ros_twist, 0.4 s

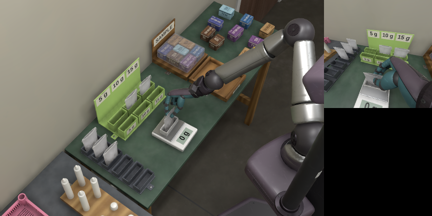R 514 247 118, -26 52 -82, 91 40 -4, 3, tips 14 37 124, 24 54 125, 6 56 125, -10 41 57, -22 41 52. Base. Camera -320 757 1497, 51 -29 -81, -49 -87 0

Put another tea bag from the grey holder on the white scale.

twist: {linear: {x: 0.000, y: 0.000, z: 0.000}, angular: {x: 0.00, y: 0.00, z: 0.00}}
gripper: {position: 0.011}
thumb: {thumb_x: -0.001, thumb_y: -0.028, thumb_z: 0.005}
index: {index_x: 0.003, index_y: 0.022, index_z: 0.003}
middle: {middle_x: 0.001, middle_y: 0.018, middle_z: 0.005}
ring: {ring_x: 0.000, ring_y: 0.000, ring_z: 0.000}
little: {little_x: 0.000, little_y: 0.000, little_z: 0.000}
cmd_vel: {linear: {x: 0.000, y: 0.000}, angular: {z: 0.000}}
